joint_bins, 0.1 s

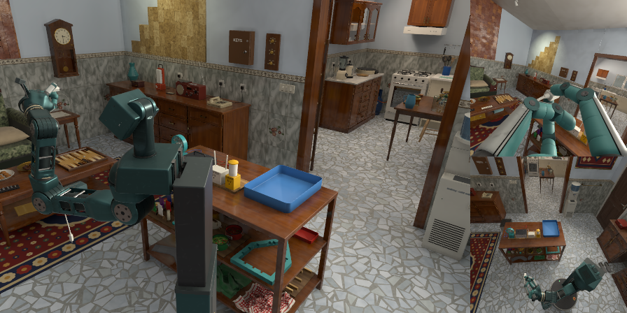R joints 16 76 120 -27 -83 84, 454 -296 765, 7 -97 25, -96 -13 -25, 20, tips 0 30 107, 11 6 149, -11 6 150. Torso joints 643. Base. Camera -268 915 1040, 3 -92 -39, -100 -5 3

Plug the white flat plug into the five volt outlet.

128 128 128 128 128 128 39 128 128 128 128 128 128 128 128 128 128 129 128 127
